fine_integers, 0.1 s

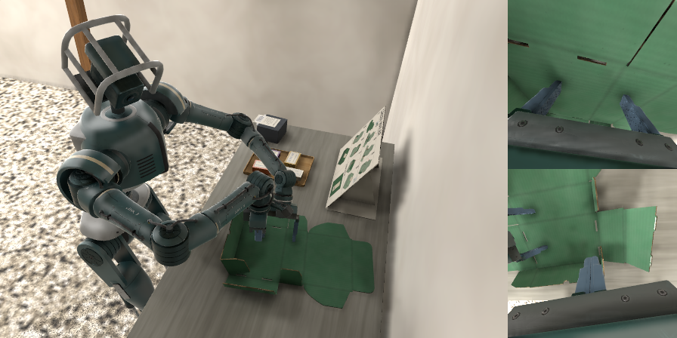R 483 -80 183, 1 1 -100, 17 -99 -1, 0. L 517 91 18, 5 -50 -86, 100 9 0, 100. Base. Camera 678 -942 1136, -19 76 -62, 97 26 2
48292,-8016,18307,-31231,-2706,-195,0,51711,9123,1809,18254,19999,-4924,9976,0,0,0

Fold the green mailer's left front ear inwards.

47909,-6699,16507,-30421,-6997,-383,4000,51529,9077,816,18296,20040,-4833,10000,-7,13,0
